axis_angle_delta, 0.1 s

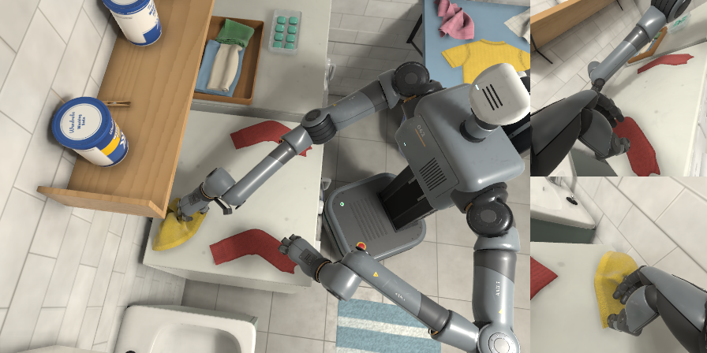R 818 -147 871, 5 1 -100, 100 0 5, 28, tips 16 25 124, 26 69 125, 6 69 125, -15 70 121. L 550 100 995, 10 -16 -98, -45 87 -19, 29, tips 17 -24 124, 26 -70 124, 6 -70 124, -15 -70 121. Base. Camera 692 213 2095, -11 -31 -94, -94 34 0

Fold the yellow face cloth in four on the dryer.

right position: 0.0 0.0 -0.3; rotation: -0.36 -0.93 -0.02 0.5; gripper: 1.8; thumb: 0.1 0.9 -0.2; index: 0.0 -0.5 -0.1; middle: 0.0 -0.3 -0.1; ring: 0.1 -0.6 0.0
left position: 0.1 0.0 0.0; rotation: -0.53 -0.63 0.57 0.1; gripper: 3.0; thumb: 0.0 0.0 0.0; index: 0.0 0.0 0.0; middle: 0.0 0.0 0.0; ring: 0.0 0.1 0.0
